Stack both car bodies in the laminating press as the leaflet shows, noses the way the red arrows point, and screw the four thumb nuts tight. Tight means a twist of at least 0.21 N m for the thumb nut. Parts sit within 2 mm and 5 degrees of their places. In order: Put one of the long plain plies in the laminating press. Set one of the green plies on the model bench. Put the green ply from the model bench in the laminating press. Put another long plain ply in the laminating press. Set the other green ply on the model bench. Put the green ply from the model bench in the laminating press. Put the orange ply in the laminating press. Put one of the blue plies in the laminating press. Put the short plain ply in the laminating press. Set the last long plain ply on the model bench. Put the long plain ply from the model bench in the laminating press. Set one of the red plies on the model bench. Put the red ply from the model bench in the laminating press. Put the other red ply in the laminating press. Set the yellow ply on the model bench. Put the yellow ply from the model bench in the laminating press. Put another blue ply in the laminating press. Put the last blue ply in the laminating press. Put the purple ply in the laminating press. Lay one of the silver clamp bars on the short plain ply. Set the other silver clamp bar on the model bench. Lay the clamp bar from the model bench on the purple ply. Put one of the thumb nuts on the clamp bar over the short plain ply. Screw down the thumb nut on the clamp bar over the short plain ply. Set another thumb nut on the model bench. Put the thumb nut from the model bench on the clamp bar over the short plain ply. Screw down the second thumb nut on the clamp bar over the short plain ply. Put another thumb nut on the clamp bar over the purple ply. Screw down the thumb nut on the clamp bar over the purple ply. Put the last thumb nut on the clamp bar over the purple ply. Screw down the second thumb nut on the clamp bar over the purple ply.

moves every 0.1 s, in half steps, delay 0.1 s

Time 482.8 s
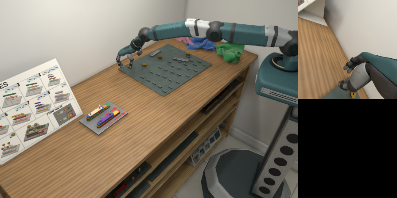C540 R473709572501600505403500525034t515522624i524571625m506571625e583638539

hold
hold
R500500500
hold
hold
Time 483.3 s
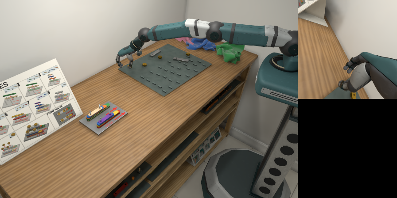C540 R473709572501600505403500524034t515522624i524571625m506571625e583638539

hold
hold
R511500522500504500500
R524500547502506501500
R537500569501510503500
R544500583501514503500
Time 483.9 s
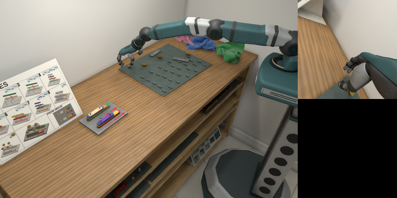C540 R476709579501600506404499527034t515522624i524571625m506571625e585631543

R550500596501514503500
R551500603502514501500
R553500604502516501500
R553500604501516503500
R553500604503516503500
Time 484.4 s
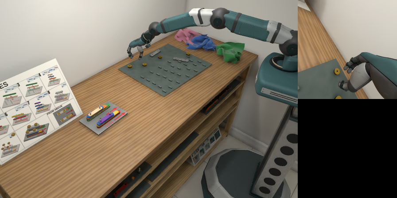C540 R488710601500600506408498539034t515522624i524571625m506571625e589625552

R553500604504516502500
R555500604502516501500
R554502602502516501500
R552500601504514502500
R549502593504514502500
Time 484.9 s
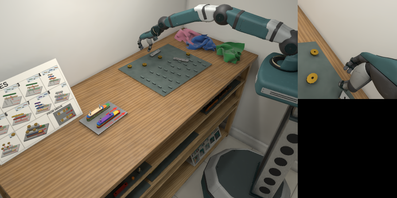C540 R502710627499600508415495552034t515522624i524571625m506571625e596626563

R540500577502512501500
R532500560502508501500
R518500535502504501500
R508500512
hold
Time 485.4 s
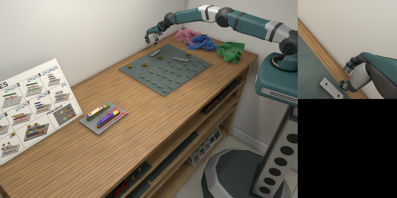C540 R512710644499600510420494559034t515522624i524571625m506571625e600632569

hold
R510514502498502499500
R521530502497502497500
R529544503494504493500
R530548501494504493500
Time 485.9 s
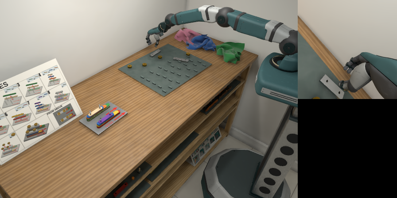C540 R515714645501600508420496560034t515522624i524571625m506571625e601633570

R523546501495502496500
R513540501497502497500
R506534502
R502530501
R500518500
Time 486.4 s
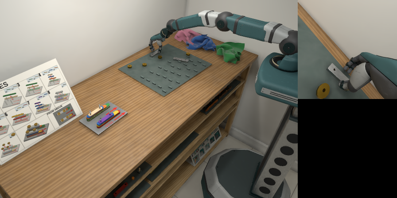C540 R519724645504600505421500562034t515522624i524571625m506571625e602639571

hold
hold
Rt500505500i500496500m500496500
hold
Ri500496500m500496500
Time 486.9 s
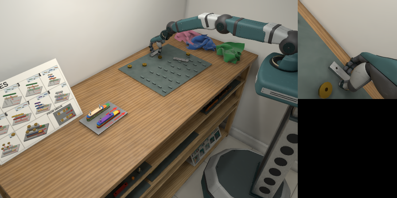C540 R519726645504600505421500562028t515525624i524568625m506568625e602641571

Rt500504500i500496500m500496500
Ri500496500m500496500
Rt500504500i500496500m500496500
Rt500499500i499500500m501500500
Rt501511497i499496498m500496498
Rt502522493i498490497m499490496
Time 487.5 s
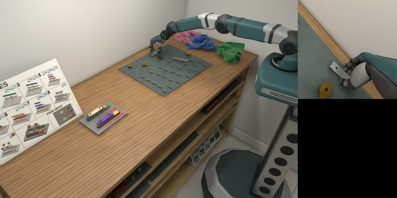C540 R519726645504600505421500562022t515527624i524565625m507565625e602641571

Rt503530488i498486495m499486494
Rt503528489
R500496500t503528489i499485495m499486494
R500488500
R502476501
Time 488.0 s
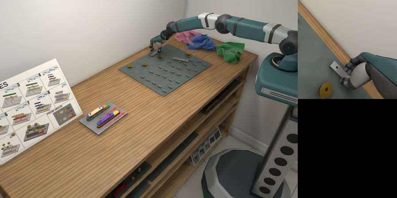C540 R519726645504600505421500562018t515531624i524564625m506564625e602640571

R502454501
R508440501
R536440508500504500500
R569454517500508500500
R590472522500512500500
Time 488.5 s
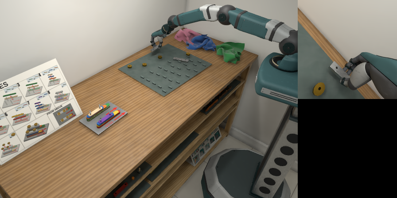C540 R524714646504600505423500563018t515530624i524563625m506563625e605621572

R598484525498514499500
R602490524498514499500
R603490527499514497500
R605490528501514498500
R605490528500516500500
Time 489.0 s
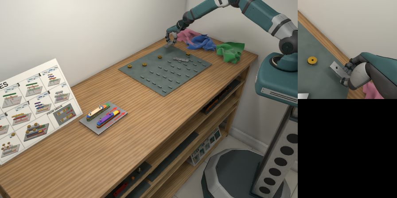C540 R550710651505600505431500572018t515530624i524563625m506563625e616604575

R603490527498516499500
R603490527498516499500
R600490525498516499500
R593490525500514500500
R578492521501512498500
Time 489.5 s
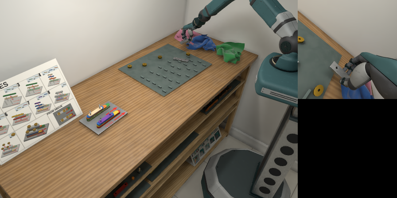C540 R576707657505600504442500582018t515530624i524563625m506563625e627595578

R559494515498508499500
R533496509498506499500
hold
hold
R502500501
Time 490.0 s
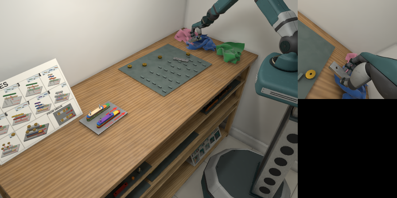C540 R586706660506600503447500585018t515530624i524563625m506563625e631593578

R502500501
hold
B500500502
B500500507
B500500515
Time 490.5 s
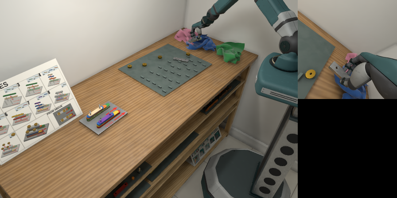C540 R585706659506600503447500585018t515530624i524563625m506563625e630593578

B500500523
R498500499 B500500531
B500500539
B500500546
R499498497 B500500553
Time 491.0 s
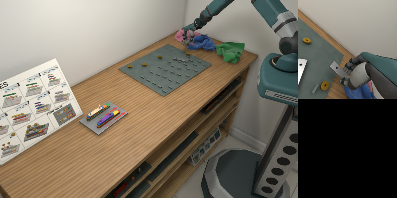C540 R567707647505600504437500577018t515530624i524563625m506563625e622593572

B500500559
B500500564
B500500569
R498500499 B500500574
B500500578
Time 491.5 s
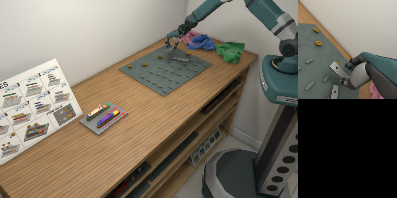C540 R540706620504600505422500562018t515530624i524563625m506563625e611593560

B500500581
B500500584
B500500586
B500500586
R500498500500498500500 B500500587
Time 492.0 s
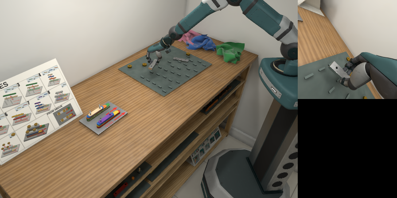C540 R510706569503600506406501533018t515530624i524563625m506563625e595593533

B500500586
B500500585
B500500583
B500500580
B500500577
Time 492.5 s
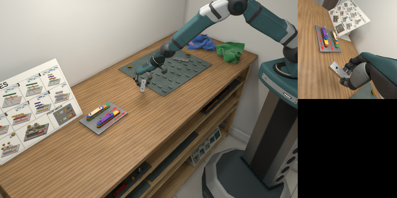C540 R499706520501600507400501505018t515530624i524563625m506563625e591593512

B500500572
B500500567
B500500561
B500500555
R500500500 B500500549
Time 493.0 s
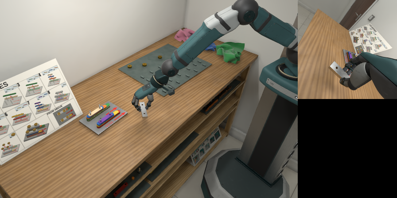C540 R501706472499600507402501479018t515530624i524563625m506563625e593593487

R500500502 B500500542
B500500534
B500500527
B500500519
R500500500500500500500 B500500511
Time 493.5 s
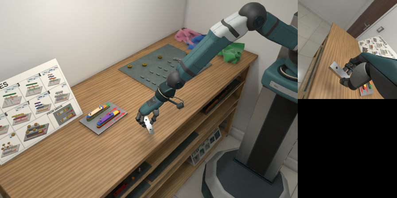C540 R506706452498600507405501467018t515530624i524563625m506563625e596593477

R500500502 B501500504
B505500500
B512500499
B520500499
B528500500
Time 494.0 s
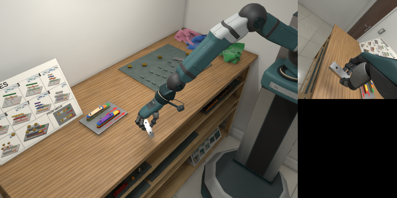C540 R504706448498600507406500467018t515530624i524563625m506563625e593593473

B535500500
B541500500
B547500500
B553500500
B558500499
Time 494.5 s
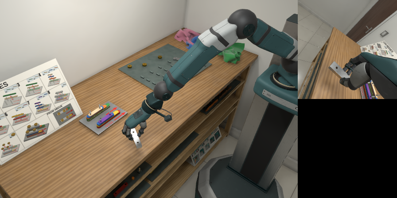C540 R489706431498600507406500467018t515530624i524563625m506563625e578593457

B562500499
B566500500
B570500500
B573500500
B574500500
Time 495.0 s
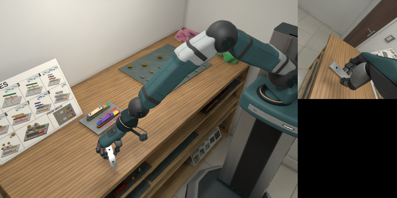C540 R467706408498600507406501467018t515530624i524563625m506563625e559593436

B574500500
B574500499
B574500499
B573500500
B571500500
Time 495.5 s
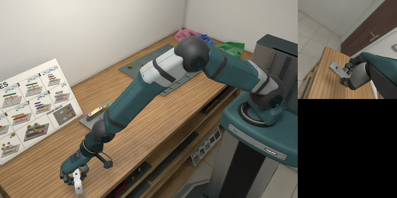C540 R438707377498600507406501467018t515530624i524563625m506563625e528593402

Rt502529488i497485495 B567500500
B564500500
B559500500
B555500499
B549500499
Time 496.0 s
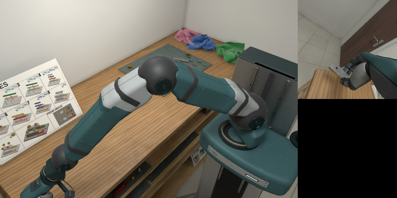C540 R418707355498600507406501467018t515530624i523563625m506563625e509593382

B543500500
B536500500
B530500500
B522500500
B515500500
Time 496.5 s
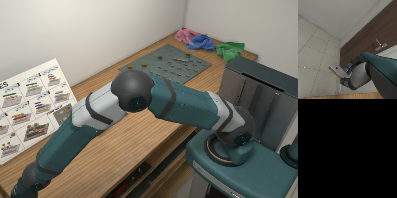C540 R404707340498600507406501467018t515530624i523563625m506563625e493593365

B507500500
hold
hold
R506498523500504500500
R513500547500508500500
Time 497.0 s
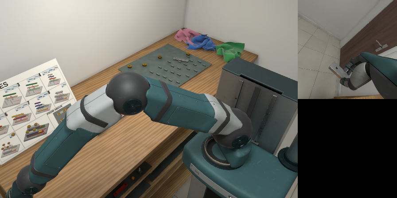C540 R403706339498600507405501467018t515530624i523563625m506563625e492593364

R519500572500512500500
R522498589500514500500
R526500601500518500500
R528498606500518500500
R529498608500520500500
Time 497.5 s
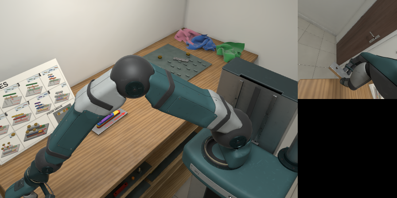C540 R410706363499600506402500481018t514530624i523563625m506563625e495586374

R529498610500520498500
R527500612500520498500
R527500612500520500500
R529500612500522500500
R529498612500522500500
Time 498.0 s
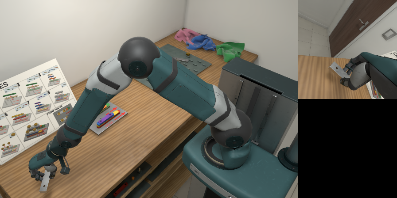C540 R418706390500600506400500500018t514530624i523563625m506564625e498582387

R529500612500522498500
R529500612500522500500
R529500612500522500500
R529498612500522500500
R529498612500522500500
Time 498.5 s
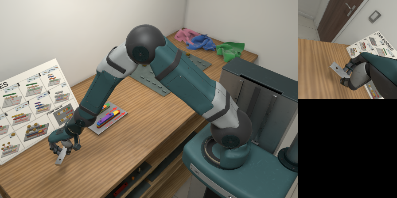C540 R425706415501600506402500518018t514530624i523563625m506564625e501581397

R531498612500522500500
R531500612500522500500
R531500610500522500500
R531500610500522500500
R531498610500522500500
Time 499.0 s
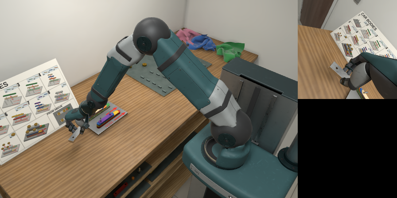C540 R434706446503600505408501540018t514530624i523563625m506564625e506582412

R531498612500520500500
R531500610502520500500
R530500606502520500500
R527498599500518500500
R523498583500514500500
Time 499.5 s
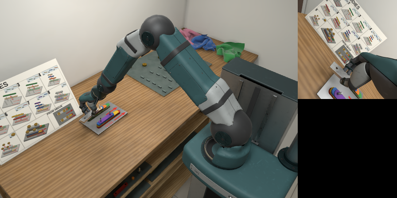C540 R442706473503600504417501556018t514530624i523563625m506564625e510585423

R520498564500510500500
R512498536502506500500
hold
hold
hold
R498504514500502500500
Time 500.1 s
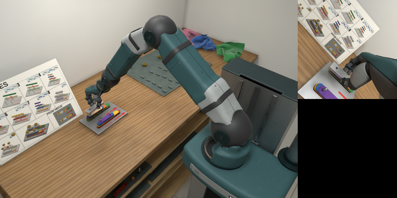C540 R444706482504600504420500560018t514530624i523563625m506564625e511587427

R494510527500506502500
R490514537501506504500
R492514537501506504500
R496516526
R498518512500502502500
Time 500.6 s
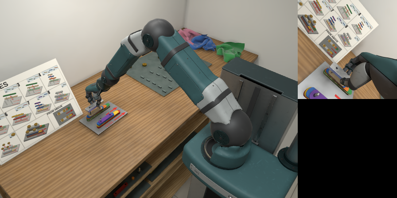C540 R443709489502600504423499564018t514530624i523563625m506564625e510592431

hold
R500504502
hold
hold
R500502500
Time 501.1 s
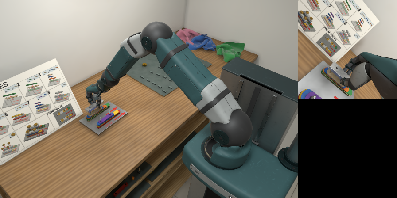C540 R443711490501600505423498564018t514530624i523563625m506564625e510594432

R500504498
R500504498
R498504500
hold
R498502502
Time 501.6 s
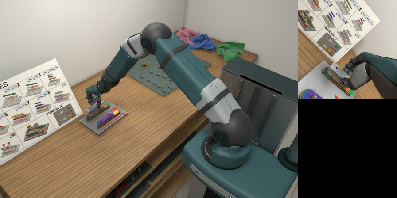C540 R442712490501600505423498564018t514530624i523563625m506564625e509594432

R500502500
R502502498
hold
R500502500
R500502500
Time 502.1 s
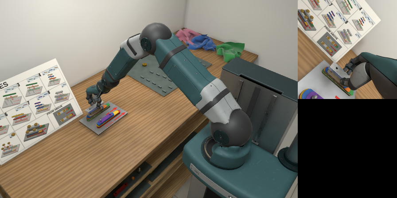C540 R442713490501600505423498564018t514530624i523563625m506564625e509595432

R500502500
R500502500t504528489
hold
hold
hold
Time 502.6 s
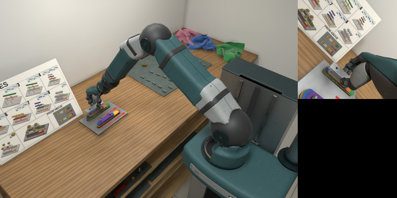C540 R442714490501600505423498564018t515530624i523563625m506563625e509595432

R500504500
R498510498
R498512498
R500510500
R500508500
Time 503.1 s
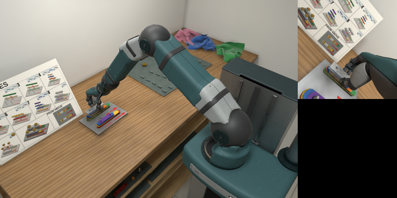C540 R442716490501600504423498564018t515530624i523563625m506563625e508596432

R500506500
R500504500
hold
R500502500
hold
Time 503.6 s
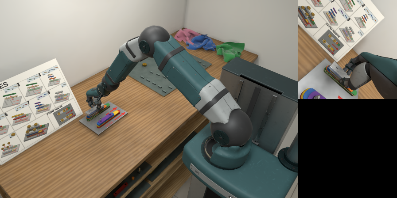C540 R442717490501600504423498564018t515530624i523563625m506563625e508597433

hold
R502502502
R501502504500502500500
hold
R500502502500500500500
R498502502
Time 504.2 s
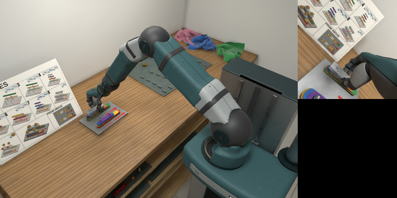C540 R442717490501600504424498565018t515530624i523563625m506563625e508598433

R498502500
hold
R500502498
hold
R502502498
R504502501
hold
